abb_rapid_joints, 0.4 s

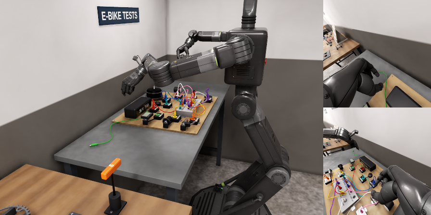R joints 86 78 -86 78 136 -73 -26, 430 -402 1112, -29 50 -82, 86 50 0, 10, tips 15 29 124, 15 65 125, 6 43 74, -10 40 66, -21 39 59. L joints 72 18 -78 79 30 -98 126, 607 116 1003, 31 -13 -94, -42 -91 -2, 10, tips 15 -29 125, 15 -64 126, 6 -44 74, -10 -40 66, -21 -39 60. Torso joints 388. Base. Camera -79 1299 1421, 35 -87 -35, -93 -37 -2
T_ROB_R: MoveAbsJ [86.1,78.1,-85.8,78.3,136.1,-73.0,-25.5], vmax, fine, tool0;
T_ROB_R: g_MoveTo 10.4;
T_ROB_R: Set_thumb [15.4,28.5,123.8];
T_ROB_R: Set_index [15.3,64.6,125.1];
T_ROB_R: Set_middle [6.4,43.2,73.8];
T_ROB_R: Set_ring [-10.0,40.4,66.2];
T_ROB_R: Set_little [-21.3,39.3,59.5];
T_ROB_L: MoveAbsJ [72.0,17.8,-78.4,78.7,30.0,-98.2,126.3], vmax, fine, tool0;
T_ROB_L: g_MoveTo 10.3;
T_ROB_L: Set_thumb [15.0,-28.7,124.5];
T_ROB_L: Set_index [15.3,-64.3,125.5];
T_ROB_L: Set_middle [5.8,-43.8,74.1];
T_ROB_L: Set_ring [-9.9,-40.1,65.8];
T_ROB_L: Set_little [-21.3,-38.9,59.8];
Set_torso [388.3];
Set_base [0.0,0.0,0.0];

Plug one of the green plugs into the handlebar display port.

T_ROB_R: MoveAbsJ [86.1,78.1,-85.8,78.3,136.1,-73.0,-25.6], vmax, fine, tool0;
T_ROB_R: g_MoveTo 10.3;
T_ROB_R: Set_thumb [15.6,28.6,123.8];
T_ROB_R: Set_index [14.8,65.1,125.1];
T_ROB_R: Set_middle [6.3,43.3,74.1];
T_ROB_R: Set_ring [-10.1,40.5,65.7];
T_ROB_R: Set_little [-20.8,39.5,59.5];
T_ROB_L: MoveAbsJ [73.3,28.3,-79.2,81.0,36.4,-86.5,100.9], vmax, fine, tool0;
T_ROB_L: g_MoveTo 10.7;
T_ROB_L: Set_thumb [14.7,-28.4,124.1];
T_ROB_L: Set_index [15.0,-65.1,125.6];
T_ROB_L: Set_middle [5.7,-43.7,74.0];
T_ROB_L: Set_ring [-10.0,-40.1,65.9];
T_ROB_L: Set_little [-20.8,-39.0,60.0];
Set_base [0.1,-0.1,0.0];
